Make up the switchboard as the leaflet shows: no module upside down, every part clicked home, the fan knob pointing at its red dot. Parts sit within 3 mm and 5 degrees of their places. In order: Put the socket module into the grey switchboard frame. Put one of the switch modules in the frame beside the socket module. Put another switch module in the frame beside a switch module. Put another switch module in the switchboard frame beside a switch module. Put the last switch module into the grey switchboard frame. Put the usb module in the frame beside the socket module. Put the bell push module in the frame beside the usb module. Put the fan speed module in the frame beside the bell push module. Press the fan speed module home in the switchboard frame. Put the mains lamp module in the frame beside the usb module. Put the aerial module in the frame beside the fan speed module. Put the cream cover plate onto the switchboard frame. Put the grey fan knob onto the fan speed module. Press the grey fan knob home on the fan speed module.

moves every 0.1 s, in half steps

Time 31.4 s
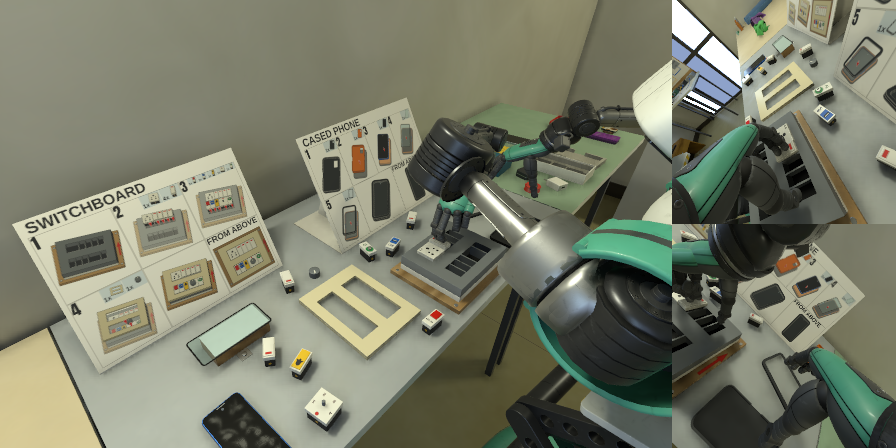C535 R608627469500600500417500555096t515488623i521606624m504606625r487607622l472604602e711577438 L564636440506600507568490573056t515489624i524418625m506418624r490459566l478461559e541564384

L502532499i500500501m500499501
L502524499
Lm500499501
hold
Li500499501
L501520502t500497500i500503501m500502501
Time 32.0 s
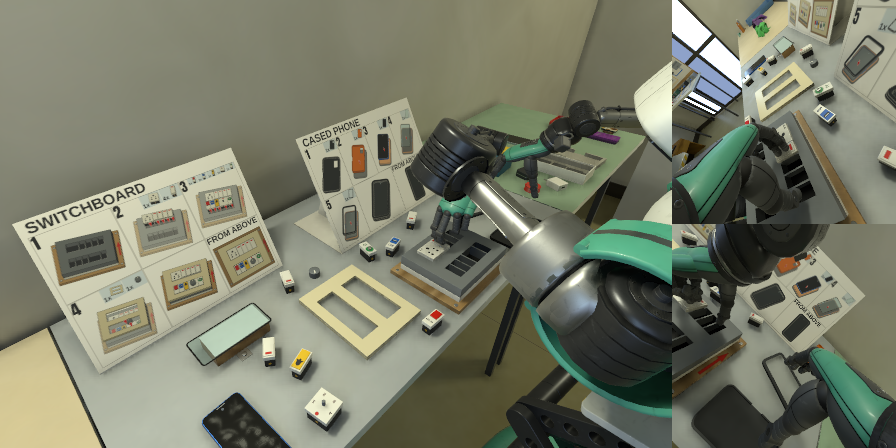C535 R608627469500600500417500555096t515488623i521606624m504606625r487607622l472604602e711577438 L564637439505600507568492573055t515489624i524419625m507419625r490460566l478461559e541565384

L500504504501506494500t501496500i500502500m500501500
L497488514501514494500t501489500i500505500m500504500r500499498l501500499e488508496
L485480540501534497500t501482498i499510499m500508498r500500497l501500497e494522501
L472480562498556501500t501478496i499512499m499511498r500500497e502536508
L467488572499566506500t499505500i500498500m500499500r500500502l500500502e508538509
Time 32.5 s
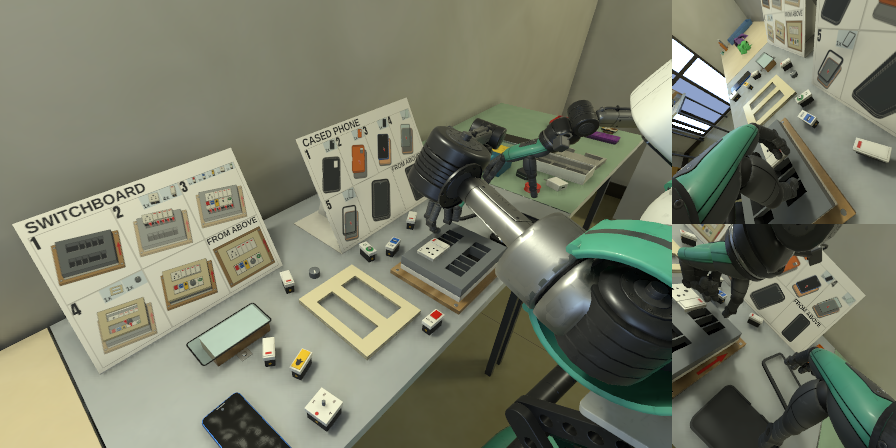C535 R608627470500600500417500555096t515488623i521606624m504606625r487607622l472604602e711577438 L561634447507600504583492555029t516472623i523428625m506427624r490460563l479460557e541569385

L466496575499568506500m500495502r500500502l500500502e509534506
L464500576501568506500e504538507
L464504576501570506500t500507501r500500501l500500501e499538503
L465516573502570508500m500499500e496542500
L469524568502566508500e493544497
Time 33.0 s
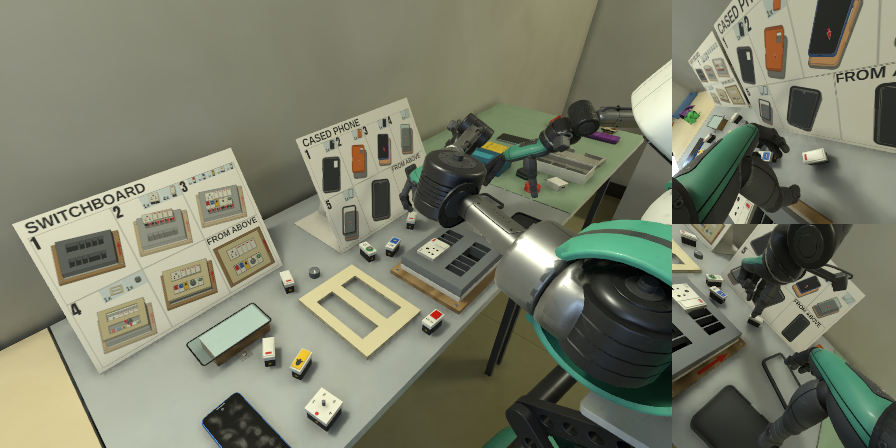C535 R608627469500600500417500555096t515488623i521606624m504606625r487607622l472604602e711577438 L552635466503600499600497497048t515485624i523422625m506422626r490460566l479461559e543579386

L479532546503552505500e487538494
L487536524503536505500e483532492
L496524509504520502500
hold
hold
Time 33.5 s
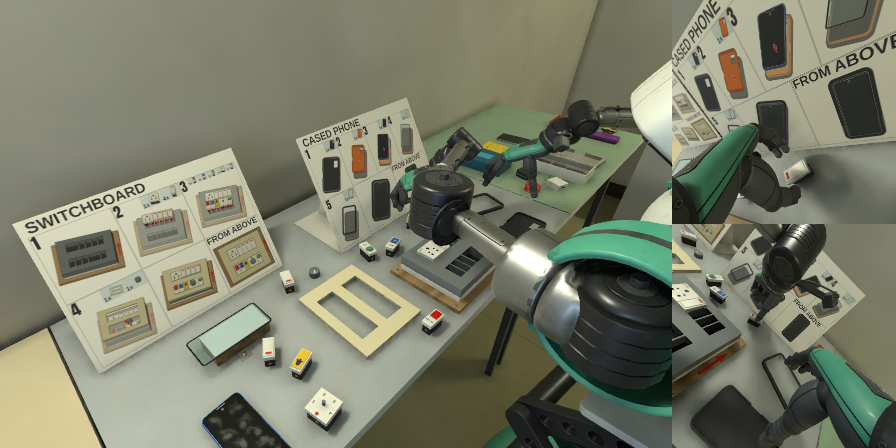C535 R608627469500600500417500555096t515488623i521606624m504606625r487607622l472604602e711577438 L549641473500600500595500469048t515485625i523422625m506422625r490460566l479461560e540585385

hold
L496510500t500496500i500502500m500503500
L493522500t500494500i500505500m500505500
L496530500m500505500
L500530500t500495500i500504500m500505500e506530499
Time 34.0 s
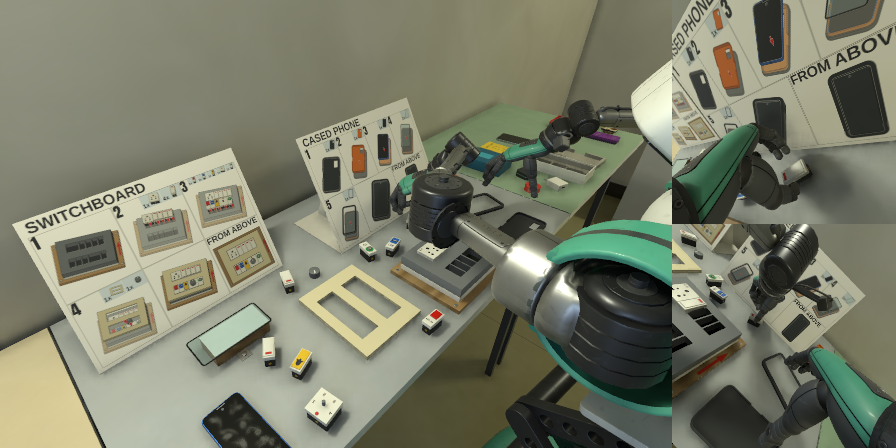C535 R608627469500600500417500555096t515488623i521606624m504606625r487607622l472604602e711577438 L548645473500600500595500469040t515481625i523426625m506426625r490460566l479461560e540587385

L502522499t500495500i500504500m500505500e504528500
L501514497t500495500i500504500m500505500
Lt500495500i500504500m500505500
Lt500495500i500504500m500505500
Lt500495500i500504501m500505500
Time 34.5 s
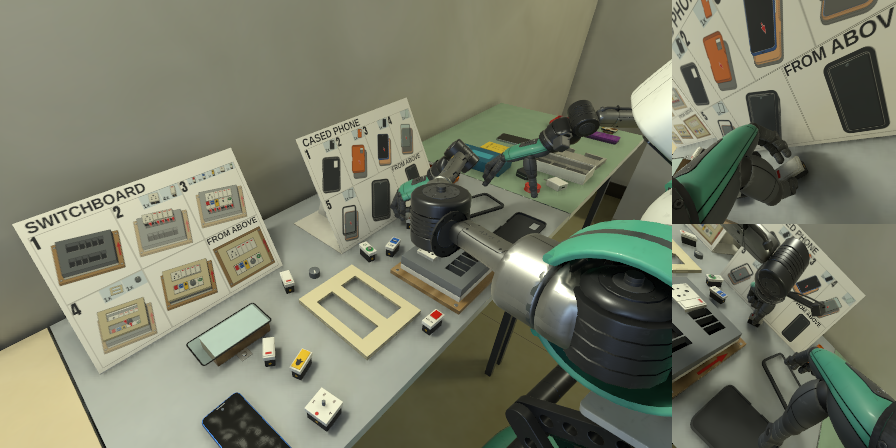C535 R608627469500600500417500555096t515488623i521606624m504606625r487607622l472604602e711577438 L548648473500600500595500469026t515474625i523431625m506433625r490460566l479461560e541591385

Lt500495500i500504501m500505500
Lt500495500i500505500m500505500
Lt500499500i500507500m500501500
L500500500t500500499i500507499
Lt500492498i500503499m500503499
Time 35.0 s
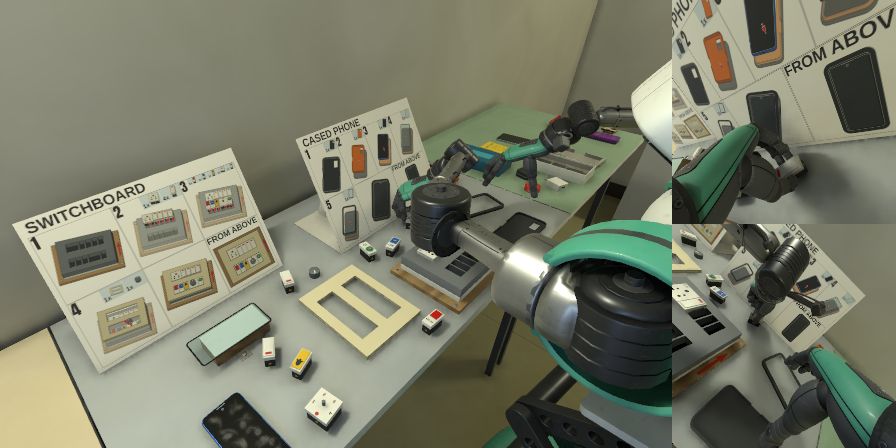C535 R608627469500600500417500555096t515488623i521606624m504606625r487607622l472604602e711577438 L548648473500600500595500469020t515472625i524438626m506437626r490460566l479461560e541591385

Lt501482495i499505498m500507497r500500498l500500498
Lt503475492i499507497m499510496r500500497
L500494500t503476492i498510496m499511495l501500497
L500474500i498511496m499512495r500500497
L500448500500504500500r500500497l501499498
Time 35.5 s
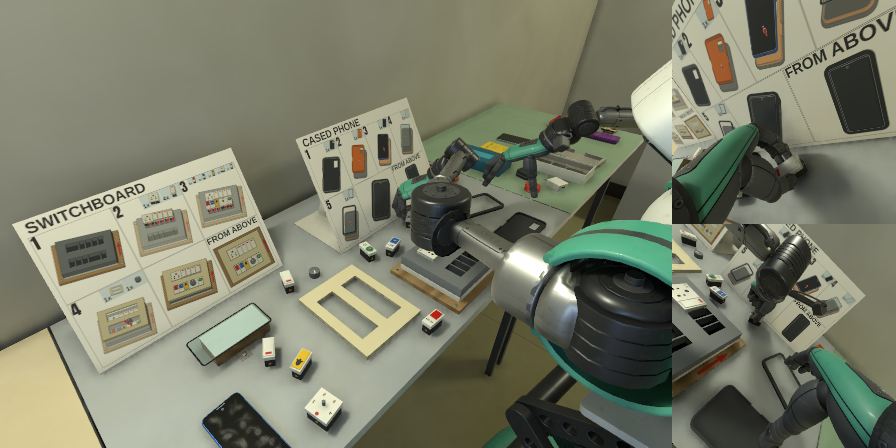C535 R608627470500600500417500555096t515488623i521606624m504606625r487607622l472604602e711577438 L548646473500600500595500469016t515469624i524437625m506437625r490460563l479461557e541590385

L501436494500526500500l500500498
L504434488500550500500r500500497l500500498
L510446475500566500500e421472452
L515458463500574500500r500500497l500499498e420476441
L517474455499576498500e423488435
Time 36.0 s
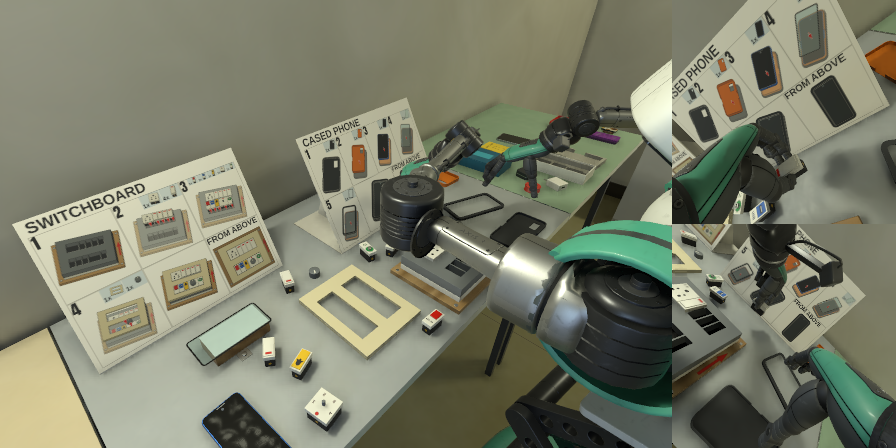C535 R608627469500600500417500555096t515488623i521606624m504606625r487607622l472604602e711577438 L550632468499600500573501431016t515469624i523437625m506438625r490460559l479460554e525583376

L521482450499576498500e430496432
L521490447501578497500r500499498l500499498e439504432
L521492447501578497500e447504432
L521496447499578498500
L521500447499578498500r499498499
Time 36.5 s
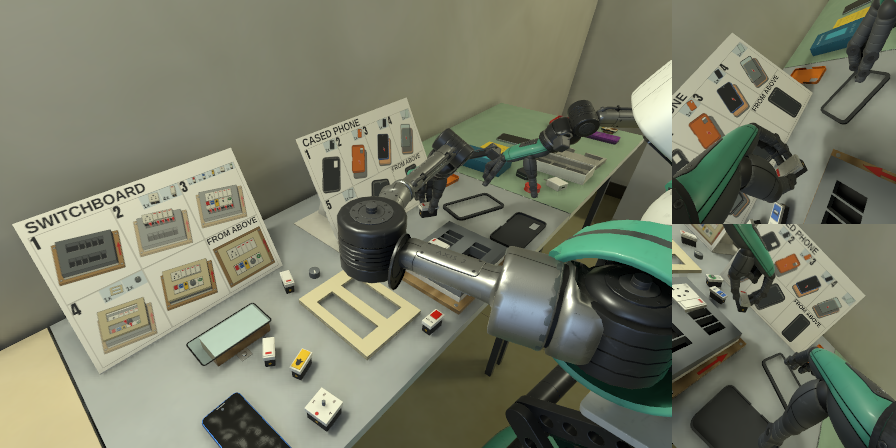C535 R608627469500600500417500555096t515488623i521606624m504606625r487607622l472604602e711577438 L555629455499600500511500401016t515469624i523437625m506438625r491459557l478459551e510583359

L521500447501576497500
L521502447501576497500
L521504447499578498500
L519506451499574498500e490512476
L516510462501560497500e496512486
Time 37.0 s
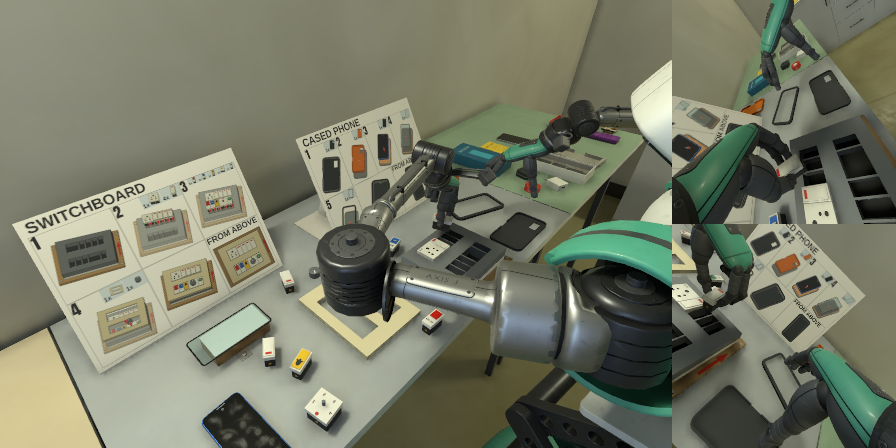C535 R608627469500600500417500555096t515488623i521606624m504606625r487607622l472604602e711577438 L561630441499600500446500416016t515469624i523437625m506438625r490458556l478459551e505587348

L510514475499544498500
L506510487499524498500
hold
L500500500
hold
